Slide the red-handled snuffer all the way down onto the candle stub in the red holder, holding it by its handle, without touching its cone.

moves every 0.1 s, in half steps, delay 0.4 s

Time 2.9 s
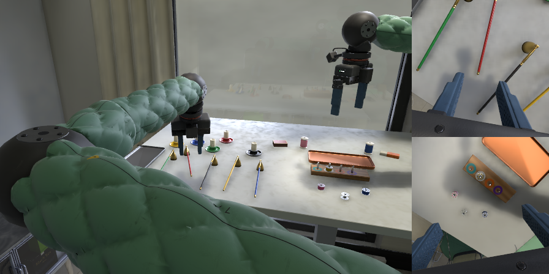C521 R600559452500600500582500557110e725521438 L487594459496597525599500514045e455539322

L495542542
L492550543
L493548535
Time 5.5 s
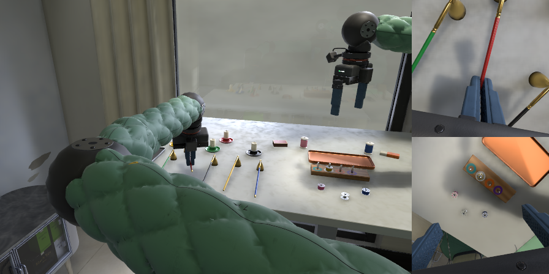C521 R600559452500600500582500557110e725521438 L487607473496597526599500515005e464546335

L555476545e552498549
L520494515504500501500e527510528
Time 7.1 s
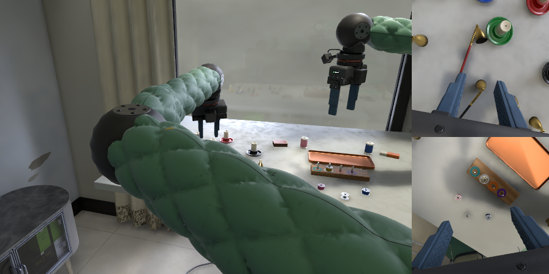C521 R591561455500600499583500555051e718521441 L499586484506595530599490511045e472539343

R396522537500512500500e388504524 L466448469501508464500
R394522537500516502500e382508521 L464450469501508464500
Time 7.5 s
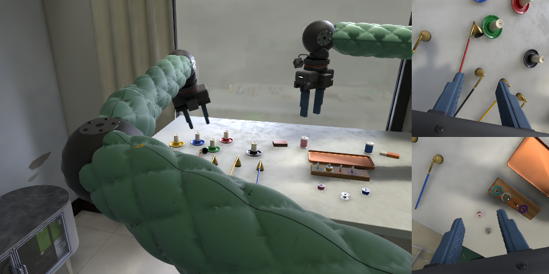C521 R572566462501600500587500550045e697518446 L493576479530591530594468505045e466543337

R393528534502518500500e378516506 L455454462501510464500
R394528537502520502500e377518502 L449454459501508462500
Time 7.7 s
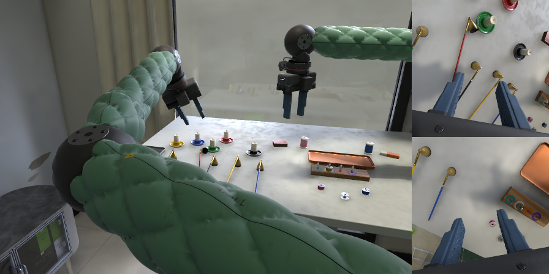C521 R561568466500600499589500545045e686518449 L489571476542586529589455503045e464545335

R396532537502520502500e375524498 L445454457503508464500
R397532535502522502500e372528493 L441458456502508468500
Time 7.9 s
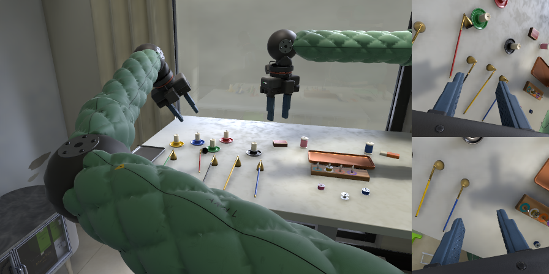C521 R550572470501600499592500540045e675519450 L484566473554580528583444499045e462547333

R397534533502522500500e369532487 L447464459501506474500
R399540535502524500500e367538481 L456472466500504482500
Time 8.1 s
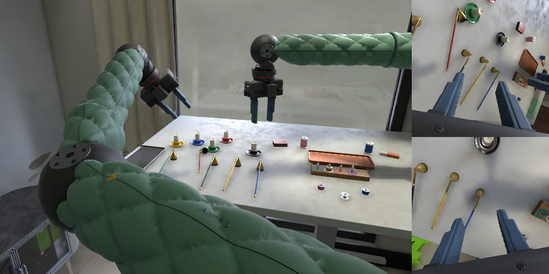C521 R539575474501600499594500533045e663520450 L479562469565572526575434497045e461549331

R401544535502524500500e366544475 L465478473500504488500
R407546534502522502500e367550471 L480486483
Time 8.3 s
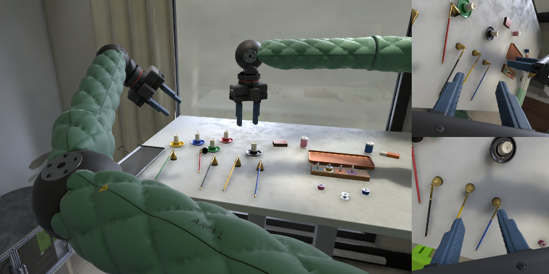C521 R528579478500600499597500526045e652521449 L473558465573563525566425494045e460550330

R409550533502522502500e366552462 L491490491500500498500
R426546527504518501500
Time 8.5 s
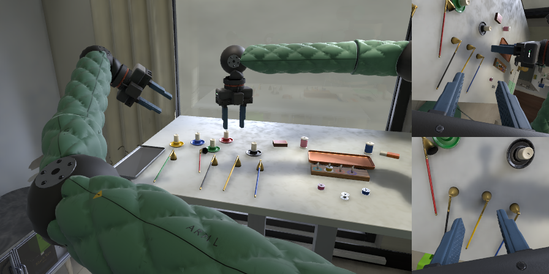C521 R517583482501600499598499518045e640524448 L467555461578558524561421493045e459551329

R443538519504512501500 L504496497
R464524513502508502500
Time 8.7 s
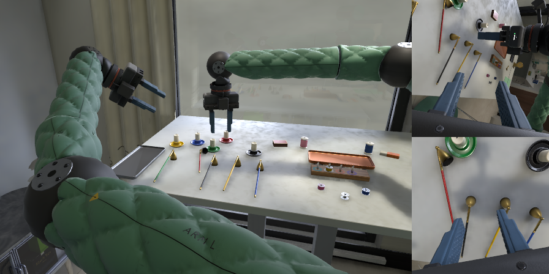C521 R507588485501600499600500510045e628527445 L464553460580555523558419493045e459551328

L504496499
hold
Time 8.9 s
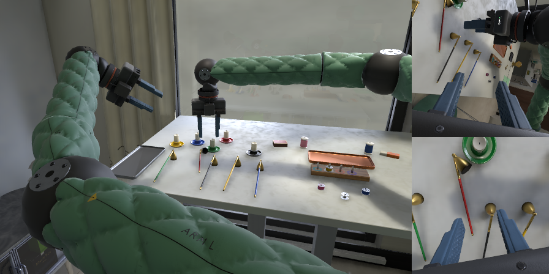C521 R498594489501600499600499503045e617531442 L464553459580555523558419493045e459551328

hold
hold
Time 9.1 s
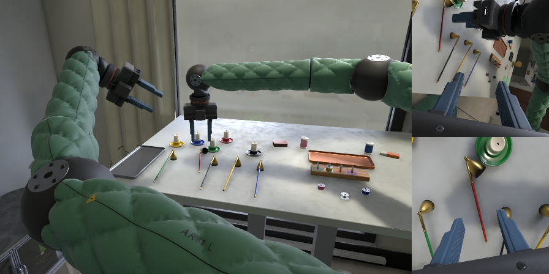C521 R493597490501600499600499500045e611534440 L464553459580555523558419493045e459551328

hold
L502498498
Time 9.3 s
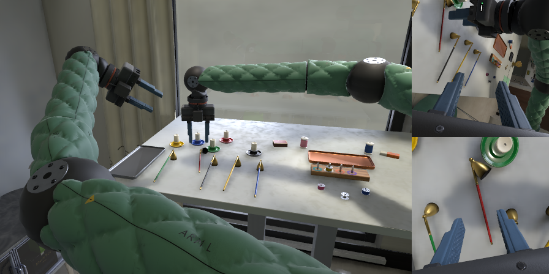C521 R493597490500600500600500499045e611534440 L464553459580555523558419493045e459551328

R504496499
R506494499
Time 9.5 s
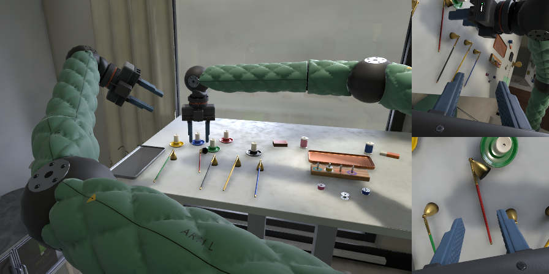C521 R493597490500600500600500499045e611534440 L464553459580555523558419493045e459551328

hold
hold
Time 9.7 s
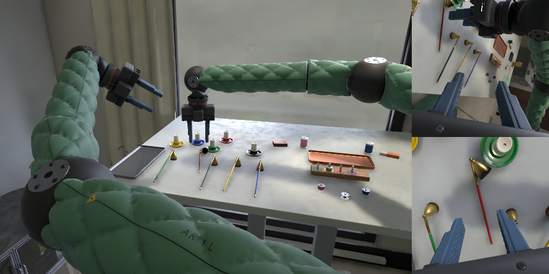C521 R493597490500600500600500499045e611534440 L464553459580555523558419493045e459551328

hold
R502518500500500500475
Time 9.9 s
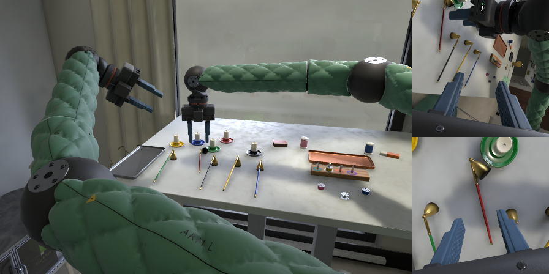C521 R493597490500600500600500499045e611534440 L464553459580555523558419493045e459551328

R504540501
R504552501
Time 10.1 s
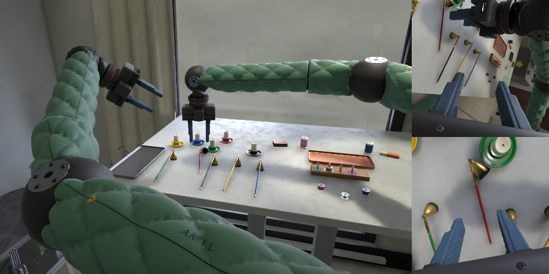C521 R494597490500600500600500499045e611534440 L464553459580555523558419493045e459551328

R504546501
R502538498e471536488
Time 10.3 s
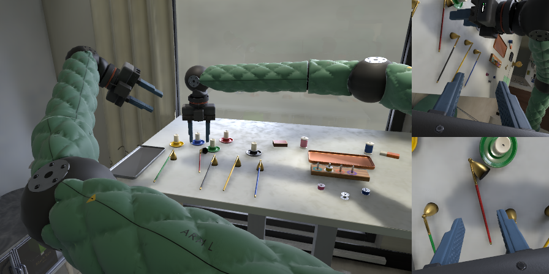C521 R493598490500600500600500499044e611534440 L464553459580555523558419493045e459551328

R504534499e471532488
R504526499 L504496499
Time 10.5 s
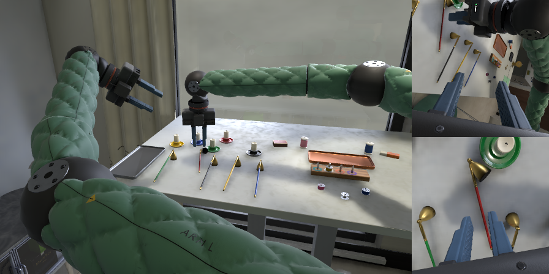C521 R494604491500600500600500499020e611538440 L464553459580555523558419493045e459551328

R502520498
R502514500
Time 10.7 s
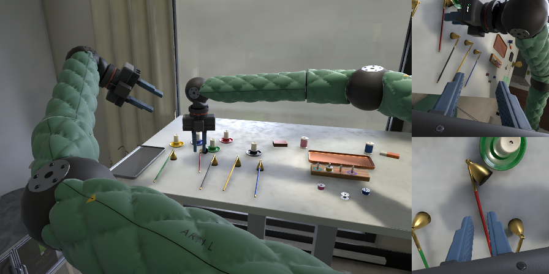C521 R494609491500600500600500499020e611540440 L464553459580555523558419493045e459551328

R502508500
R504504499
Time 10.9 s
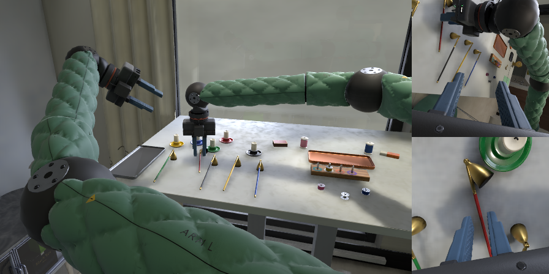C521 R494612491500600500600500499020e611541440 L464553459580555523558419493045e459551328

hold
hold
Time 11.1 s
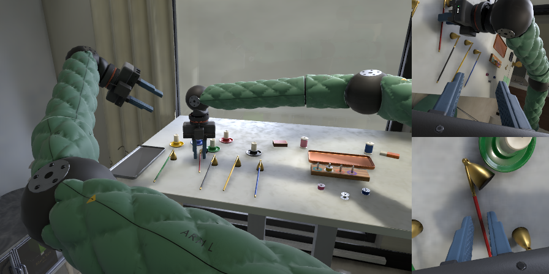C521 R494614491500600500600500499020e610542440 L464553459580555523558419493045e459551328

hold
R502496498500500500480
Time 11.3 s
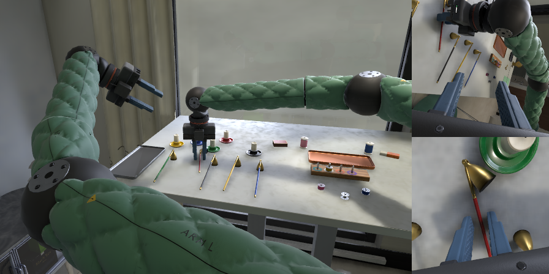C521 R494615491500600500600500499020e610543440 L464553459580555523558419493045e459551328

hold
hold
hold
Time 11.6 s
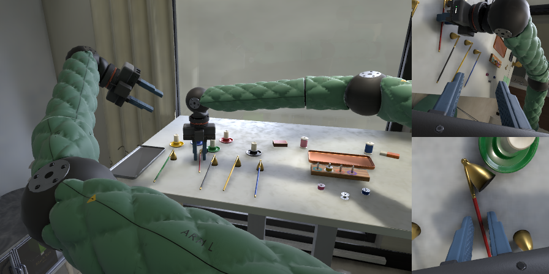C521 R494615491500600500600500499020e611543440 L464553459580555523558419493045e459551328

R504492501
R504482499500500502500
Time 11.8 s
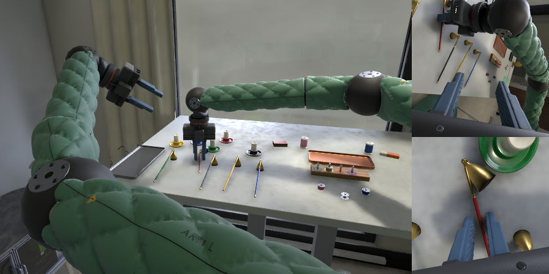C521 R494615491500600500600500499004e610543440 L464553459580555523558419493045e459551328

R504470499501500504500
R502460498501500506500
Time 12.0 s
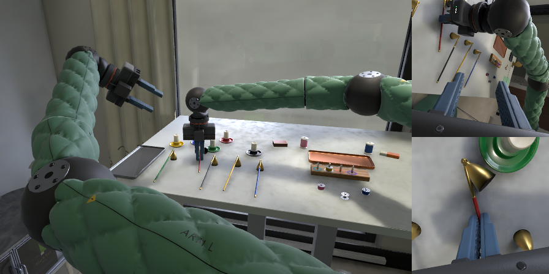C521 R494615491500600500600500499003e610543440 L464553459580555523558419493045e459551328

R502450500501500510500
R502440498502498512500e508488501
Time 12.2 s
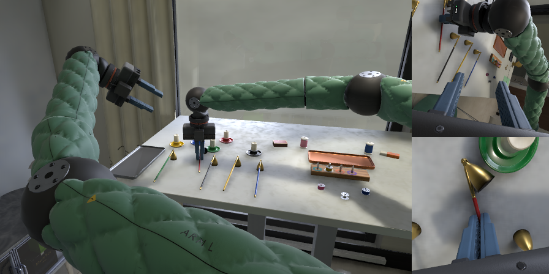C521 R494613491500600500600500499003e611542440 L464553459580555523558419493045e459551328

R506430499502498516500e519484507
R506420497503498525500e534484515
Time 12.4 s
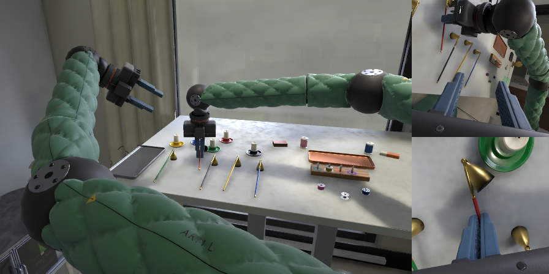C521 R494610491498600501600502499003e613541441 L464553459580555523558419493045e459551328

R508420497502498531500e548490518
R508424499504496535500
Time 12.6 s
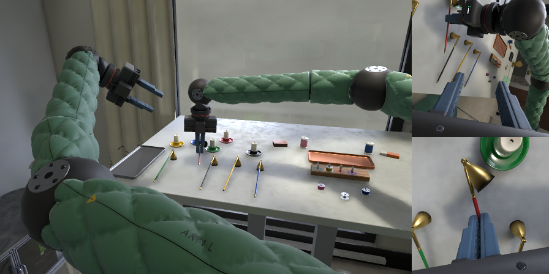C521 R494604491493600501600507500003e616538442 L464553459580555523558419493045e459551328

R508436499504494535500 L512500504
R508442499503494537500 L526508514
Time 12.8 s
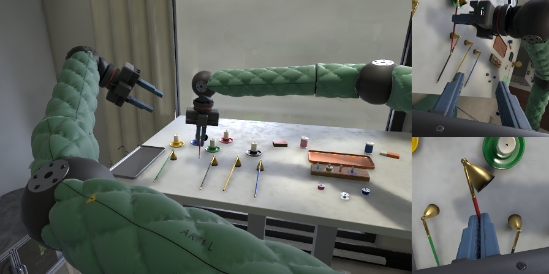C521 R494596491486599502599514500003e622534444 L464553459580555523558419493045e459551328

R508454497503496537500 L546516522
R510460497503496537500 L561524530e529512540
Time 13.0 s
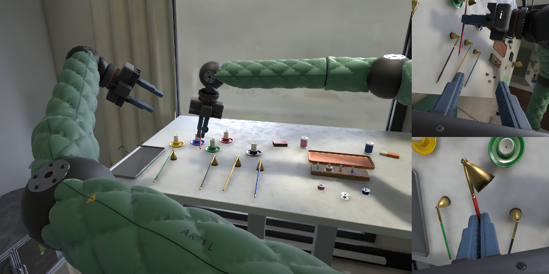C521 R495589490474597503597526502003e630532447 L464553459580555523558419493045e459551328

R509466495503494537500 L568526535
R508470497504494535500 L570526535
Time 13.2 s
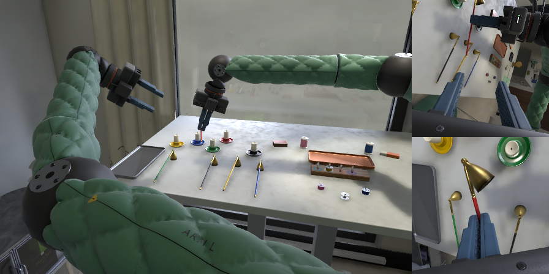C521 R495583490462592504592538505003e638533449 L467554461580555523558419492045e459552329

R508474497503494537500e543548510 L564526533
R508478497501492536500e539548507 L553520527
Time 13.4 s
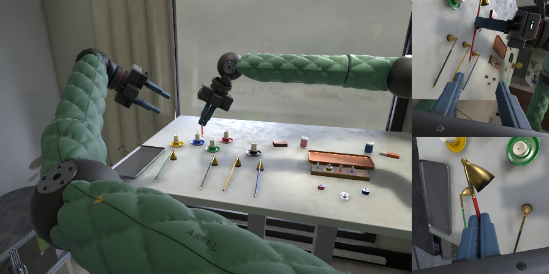C521 R496579490450586505586550506003e646535451 L472557464580555523558419493045e461553330

R509482495501492536500 L544514522
R509486495502492534500 L534512515
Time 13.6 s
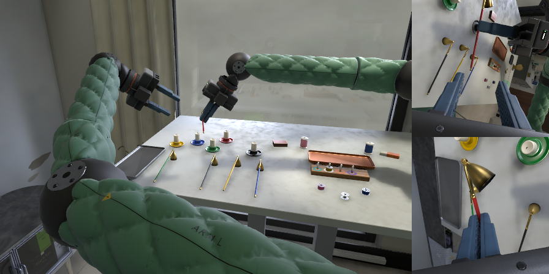C521 R497576490439579505579560509003e653538452 L480560468580555523558419493045e463555333

R507488495504492535500 L523506509
R507490495502492534500
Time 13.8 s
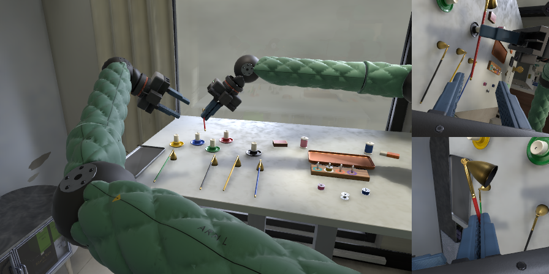C521 R498574490429571504571570512003e659541453 L485563471580555523558419493045e465556335

R507494495501494526500
R504496497500498514500
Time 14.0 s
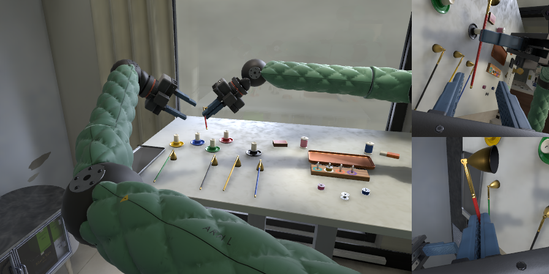C521 R499573490421561502561578514003e664546453 L489564473580556523558419493045e466558337

hold
hold
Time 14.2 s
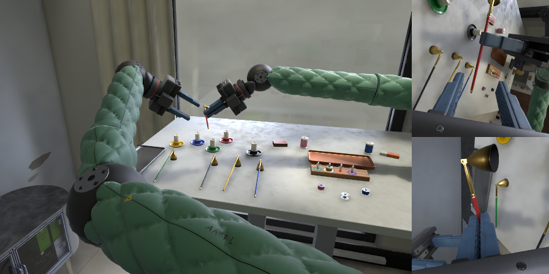C521 R499572490414551500551585516003e668553453 L491565474580556523558419493045e467558337

hold
hold
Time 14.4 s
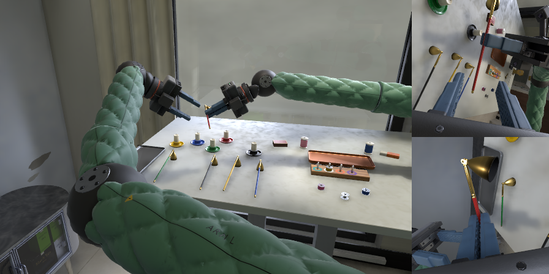C521 R500572490411546500545588517003e670556453 L491565474580555523558419493045e466558337

hold
R497494496 L500496498
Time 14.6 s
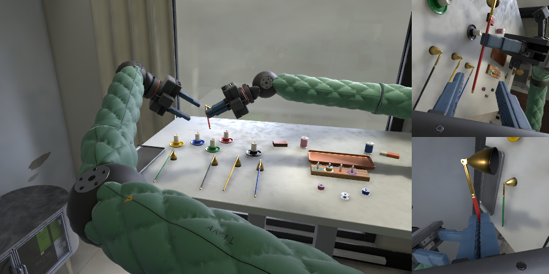C521 R500572490411546500545588517003e670557453 L491565474580555523558419493045e466558337

R495494493
L501496496
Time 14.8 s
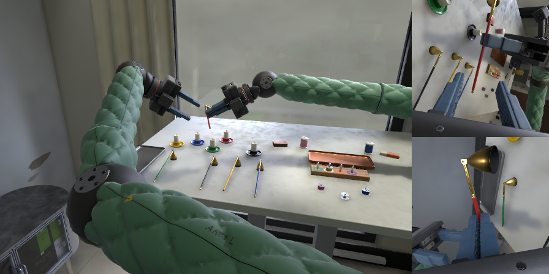C521 R500572490411546500545588517003e670557453 L491565474580555523558419493045e467558337

hold
hold
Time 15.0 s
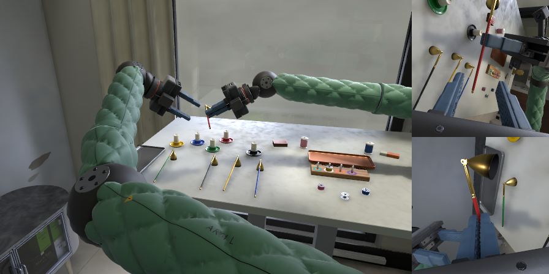C521 R500572490411546500545588517003e670556453 L491565474580555523558419493045e467558337

hold
hold
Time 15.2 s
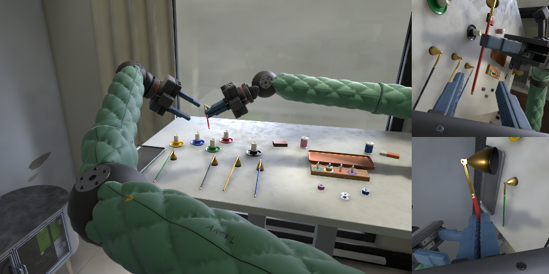C521 R499572489411546500545588517003e670556453 L491565474580555523558419493045e467558337

hold
hold
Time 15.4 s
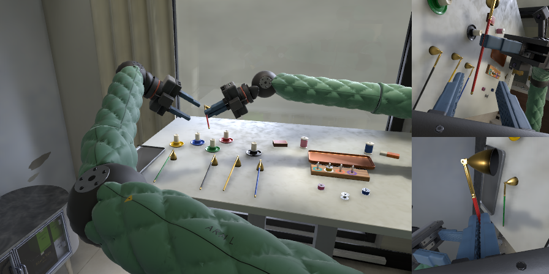C521 R499572489411546500545588517003e670556453 L491565474580555523558419493045e467558337

hold
L514508502500502500483e521500521
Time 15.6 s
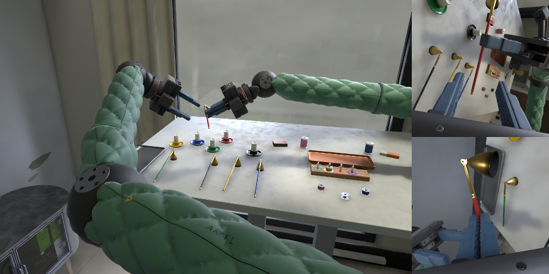C521 R499572489411546500545588517003e670556453 L491565474580555523558419493045e467558337

L528520506
L535526507
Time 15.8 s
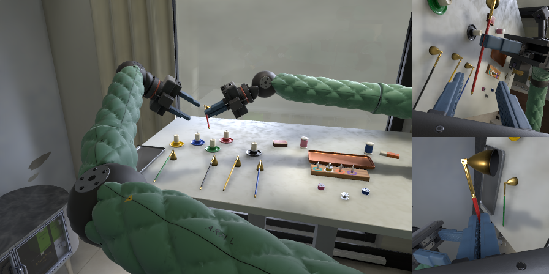C521 R499572489411546500545588517003e670556453 L491565474580555523558419493045e467558337

L533526506
L531522506
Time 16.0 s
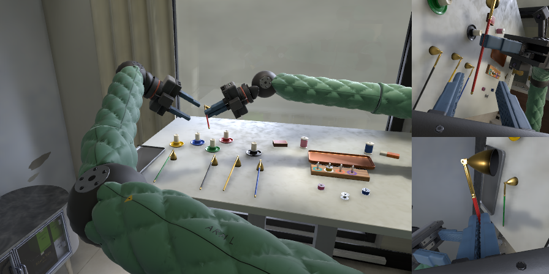C521 R499572489411546500545588517003e670556453 L491566474580555523558419492045e467558338

L528518506
L522514503
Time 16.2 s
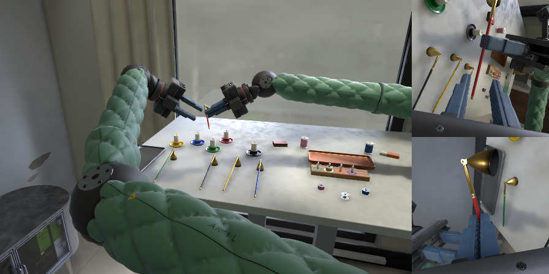C521 R500572489411546500545588517003e670556453 L495569475580556522558419492028e467560338

L520512503
R499496496 L514508502
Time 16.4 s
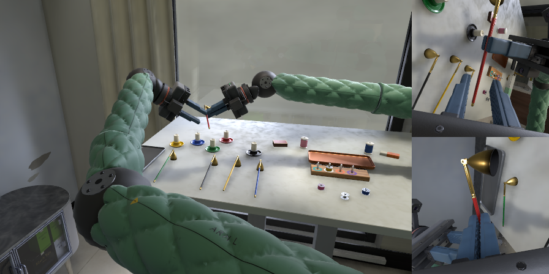C521 R499572489411546500545588517003e670556453 L499571476580556523558419492028e468561339

L510504499
hold
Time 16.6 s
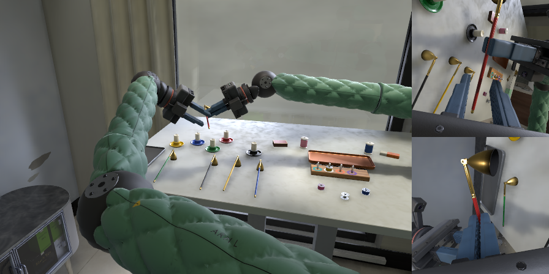C521 R499572489411546500545588517003e670556453 L501573477580555523558419492028e469563339

L502496496
hold
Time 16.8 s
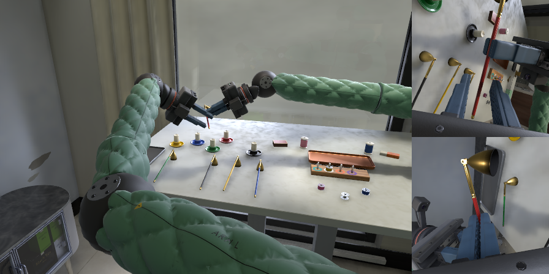C521 R499572489411546500545588517003e670556453 L503575478580555523558419492028e469564340

hold
R500496498
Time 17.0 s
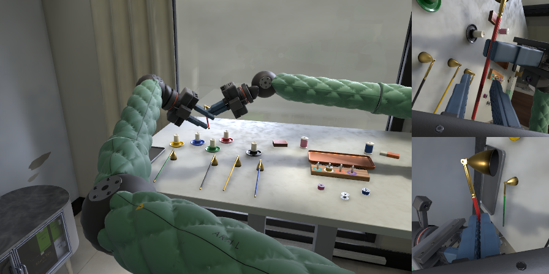C521 R499572489411546500545588517003e670556453 L503575478580555523558419492028e469564340

hold
L500496498500500500472
hold
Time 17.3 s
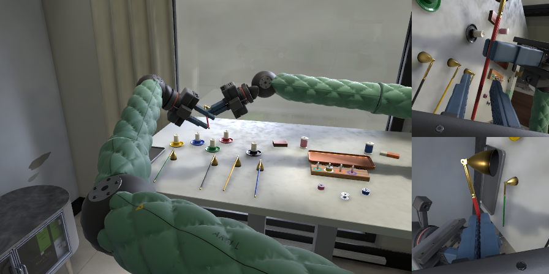C521 R499572489411546500545588517003e670556453 L503575478580555523558419492028e469564340

L501496496
hold
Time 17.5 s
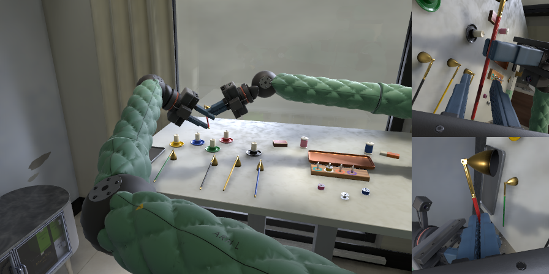C521 R499572489411546500545588517003e670556453 L503575478580555523558419492028e469564340

R501496496502500500500
hold
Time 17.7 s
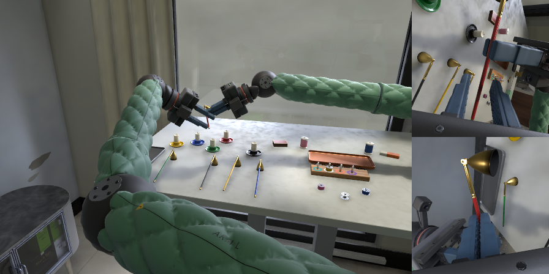C521 R499572489411546500545588517003e670556453 L503575478580556522558419492020e469564340

hold
hold
